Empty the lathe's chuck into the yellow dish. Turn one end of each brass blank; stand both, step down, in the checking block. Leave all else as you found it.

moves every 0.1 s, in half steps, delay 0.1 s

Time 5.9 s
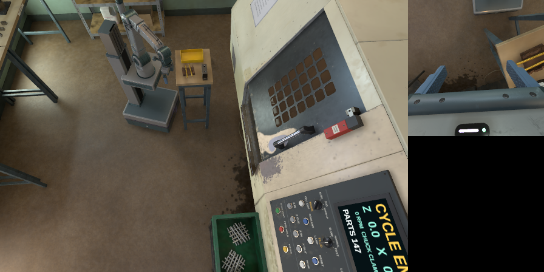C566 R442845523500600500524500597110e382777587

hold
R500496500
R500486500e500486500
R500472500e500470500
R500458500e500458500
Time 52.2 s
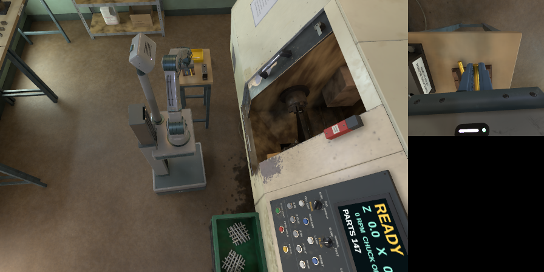C566 R473873552500600500401500485009e458764481

R570476412494498497500
R575484403494498497500e521462447
R580488398494498499500e521466447
R579488396494498499500
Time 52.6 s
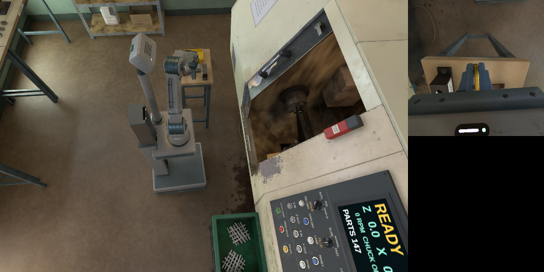C566 R488869533502600496401501483009e463756470

R578488398494498497500
R578488398494498497500
R578490398492498497500
R578490398492498497500
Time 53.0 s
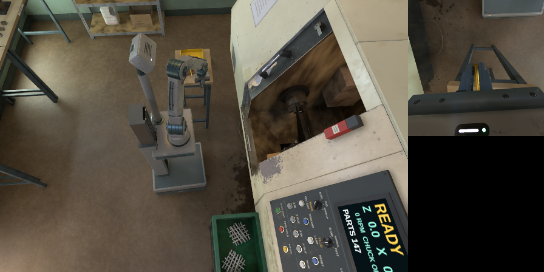C566 R505867512504600492402503481009e468751458

R578488398494498497500
R577488395495498495500
R577488393493498493500
R573488395493498493500
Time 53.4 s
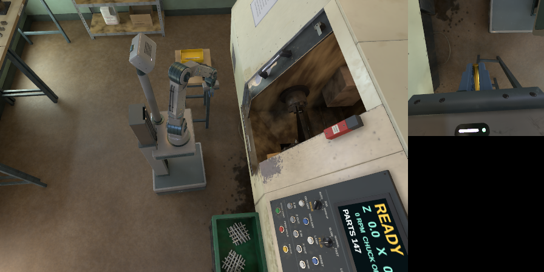C566 R521864490508599488402505479009e472748449

R573488395493498493500e506490466
R573488393493498491500
R571488392493498491500
R569488390491500490500
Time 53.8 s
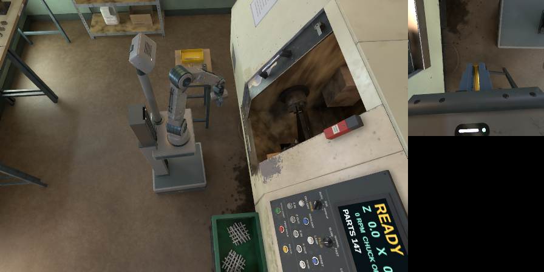C566 R537862468513598484403510478009e474746441

R569488390492500488500
R569488390492500486500
R575486393494500485500
R582484398497500483500
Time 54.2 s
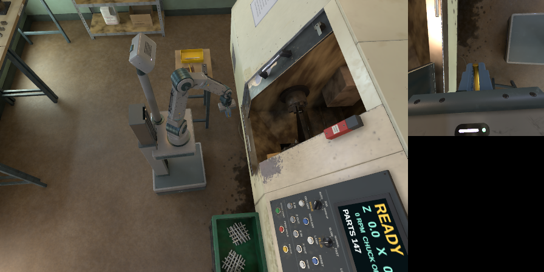C566 R552860445522596480404517477009e477745436

R591482408497500481500
R599480417499500480500
R610478427502500478500e542512513
R616474437506500477500e551516511
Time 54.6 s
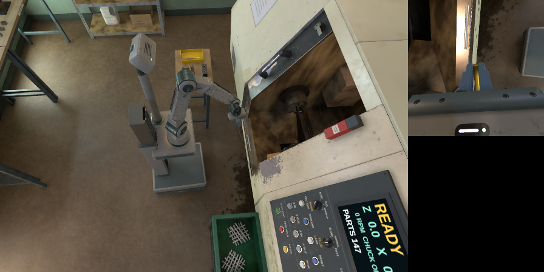C566 R572856428534592480407529477009e483747436

R622472452508498475500e557516500
R626472463509498473500
R630472473511500473500
R633472484515500472500
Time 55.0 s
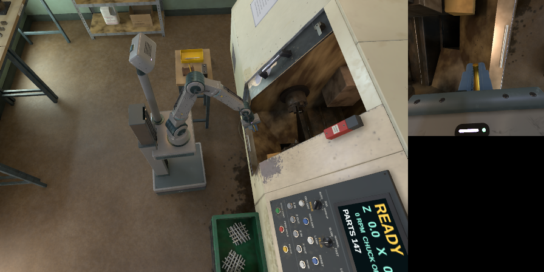C566 R597851419549586486414546480009e496750435

R634470490517498472500
R633468492517498470500
R633468496517498470500
R632470498517498472500
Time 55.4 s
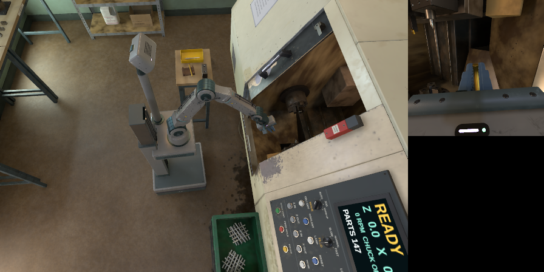C566 R621845417563577494423562485009e506755429

R633470496517498472500
R632474498517498472500
R621486504514498476500
R607502512511498482500
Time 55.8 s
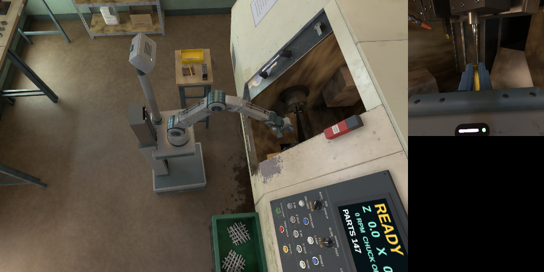C566 R650839416577564503437577492009e525767416

R594518520508498487500
R581530524e561570512
R563534525
R547528524502500498500
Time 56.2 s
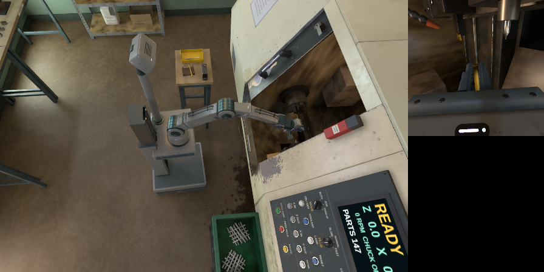C566 R666844418580559506441580495009e534777416

R524516514
R509506508
hold
hold
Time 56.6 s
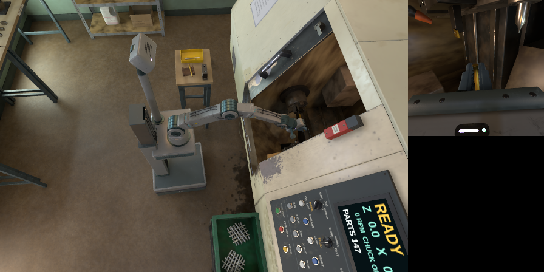C566 R670847421581559506441581495009e540784419

hold
R497498506
R496496510
R498496512
R500500512
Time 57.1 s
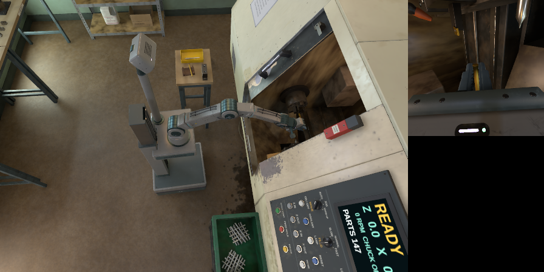C566 R670847422581559506441581495009e539784420

R500500512
R498500512
R498498510
R499498508
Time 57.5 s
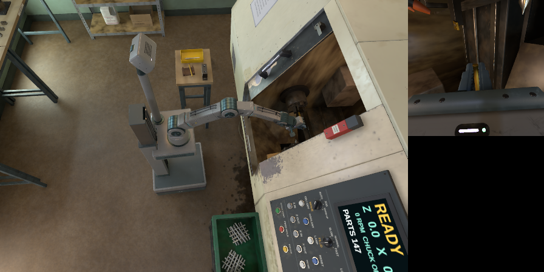C566 R670847424580559506441581495009e539784421

R500500510
R500500514
R500500500
hold
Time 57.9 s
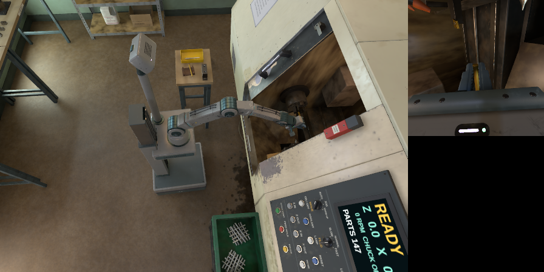C566 R670847424581559506441581495009e539784422

R500500500
R500500500
hold
hold
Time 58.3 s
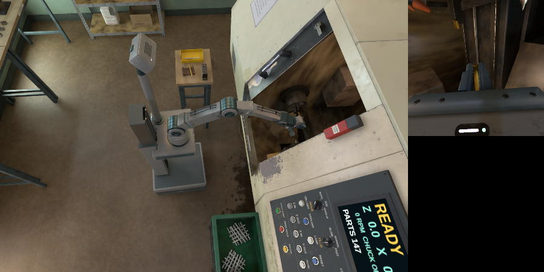C566 R670847424581559506441581495009e539784421

hold
R500500498
R501500494
R501500492
R501500494
R503500496
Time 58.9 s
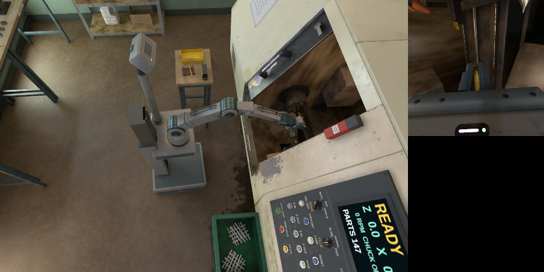C566 R670847424580559506441581495009e539784421

hold
R502500502
R499498506
R499498508
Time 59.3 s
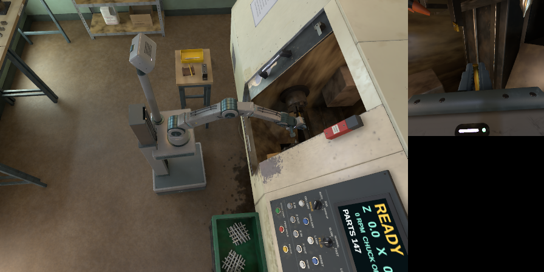C566 R670847423580559506441581495009e540785420

R499498506
R499500506
R499500508
R498498512
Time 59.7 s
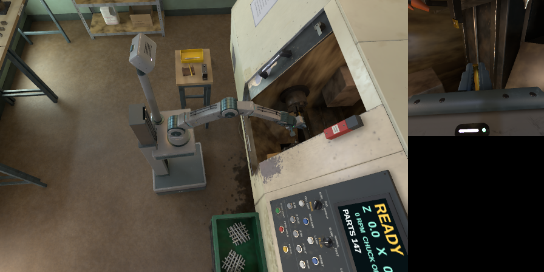C566 R670847425580559506441581495009e540784421

R500498510
hold
R500500502
hold
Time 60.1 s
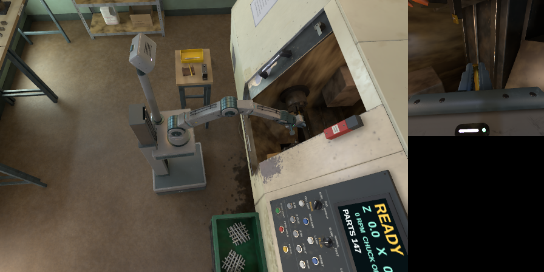C566 R670847426580559506441581495009e540784423

hold
R498500522
R497500544
R496498560
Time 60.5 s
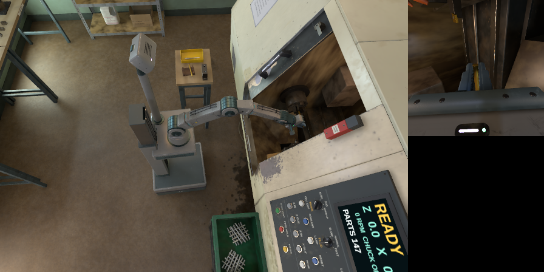C566 R670847429580559506441581495009e539784426

R496496558
R496498546500500498500
R497500532
R498498524
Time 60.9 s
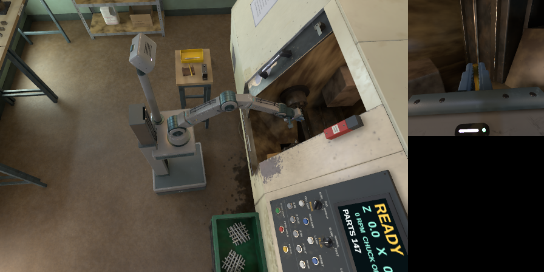C566 R669847439581559506441581495009e539784433

R499498520
hold
hold
hold
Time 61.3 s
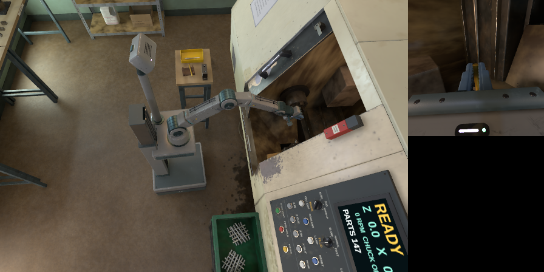C566 R669847442581559506442581495009e538784435

R501502508500498500518
hold
R500502502
R497498491
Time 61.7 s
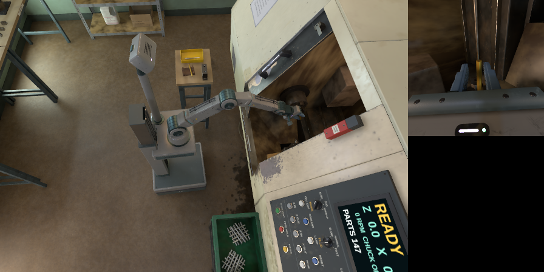C566 R669847444581559507442581495027e538785435

R480488486
R461474479502502500500
R434458469
R416454455504504503500
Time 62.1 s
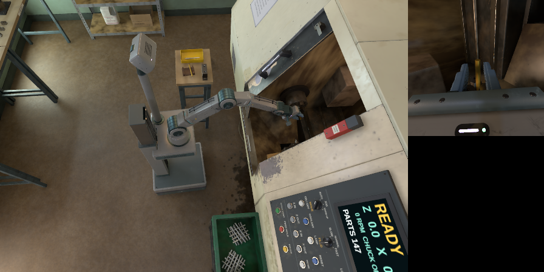C566 R665845442581558507442581495027e535780433

R402470443507506505500
R398492432513508508500
R397508426514510511500
R397512424516512511500
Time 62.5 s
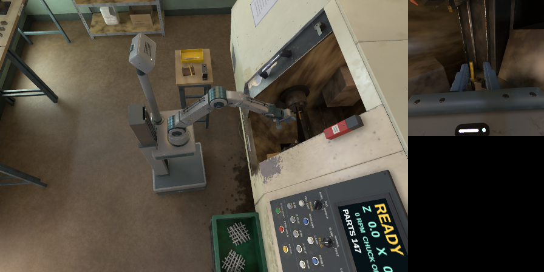C566 R646838431580560506440580501027e521764423

R397514426516512511500
R397514424516512511500
R398512420514512511500
R398510420514512511500
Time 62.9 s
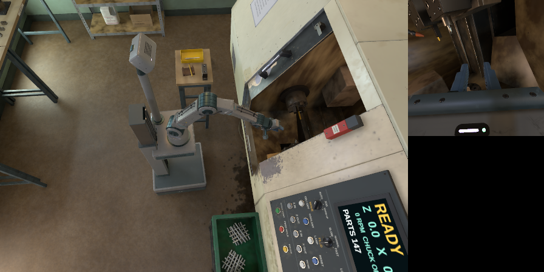C566 R622841413575565507435574517027e503754404

R400506418516514511500
R401502414516518513500e423480463
R403498413516520513500e425480485
R405492415514520513473e429480500
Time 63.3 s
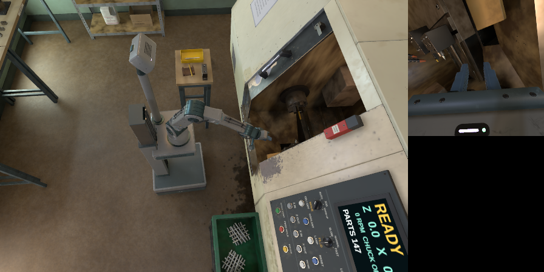C566 R604842398571570506432567529027e491750396

R408488411514522515500
R410484408514526515500
R412480406514528515500
R417476401514528515500
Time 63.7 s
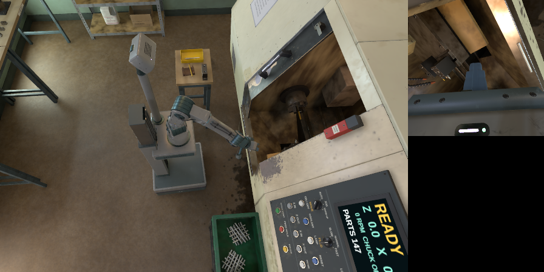C566 R583839377564577501433556549000e475746401

R429472395512530510500
R441470391511532504500
R457468385510532500500
R470464379509532493500
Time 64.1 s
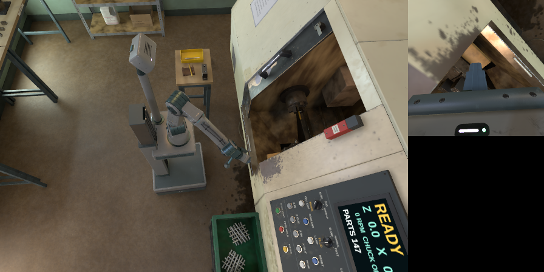C566 R569833355559580495442547567000e471745402

R484462378508532489500
R496460378507532483500
R509458378504534478500
R517456375502534476500
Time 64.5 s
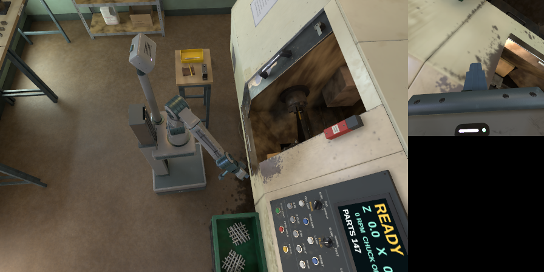C566 R567826333563576487460546579000e471746396

R525456376502534474500
R529456379503532472500
R529456379501532472500
R527454379501534472500
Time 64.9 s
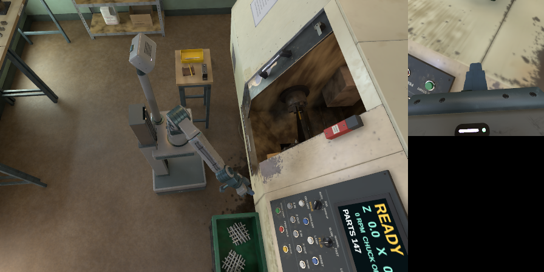C566 R572816304572563471493548587000e474752381

R529454379501534472500
R529454379501534470500
R529454379501532470500
R527454379501532472500
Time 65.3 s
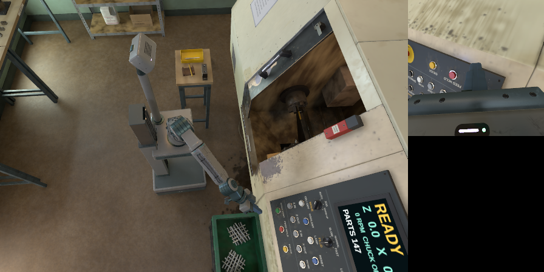C566 R577807282574551456520546587000e478757372

R528454381501532472500
R530454385500532474500
R529464403500526478500
R533476426499518484500
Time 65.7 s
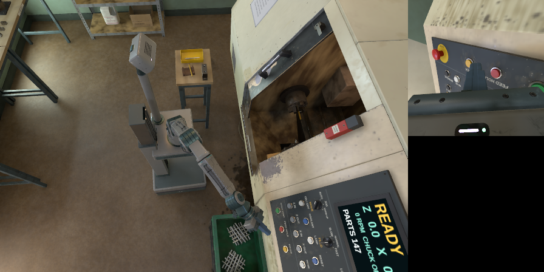C566 R583797253570536439550536579000e493771360

R535490449498512487500
R538500466
R542510481498504498500
R540516489
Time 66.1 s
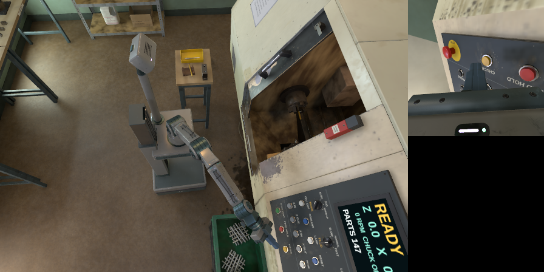C566 R590796243568531434558532575000e503782356

R533514495
R523510498
R514506498
R514506500
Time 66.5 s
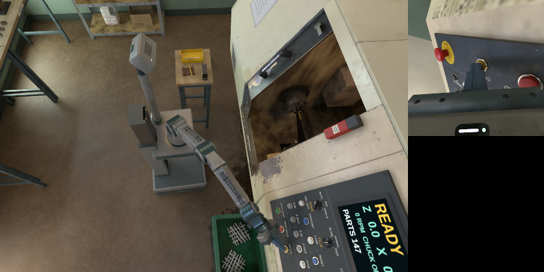C566 R596799242567531433559532574000e508787355

R516508501
R518510501
R522512500
R524514500
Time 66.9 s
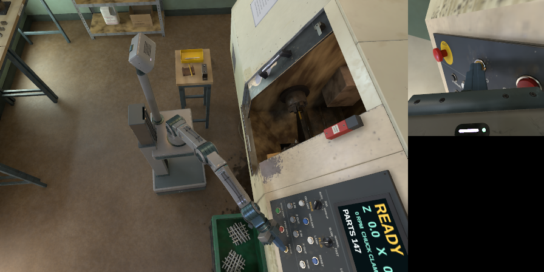C566 R597799242567531432559532574000e509788354

R524514500
R526514500
hold
R526512500500496498500
